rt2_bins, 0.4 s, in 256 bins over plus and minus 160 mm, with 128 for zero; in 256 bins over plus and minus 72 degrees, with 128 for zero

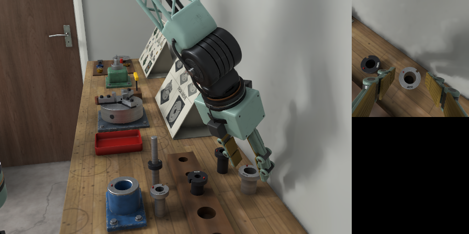R 877 -405 84, 40 24 -88, 51 -86 0, 80. Camera 557 -1085 530, 17 90 -40, 98 -19 -1

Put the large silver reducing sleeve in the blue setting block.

0 128 129 126 128 128 128 140
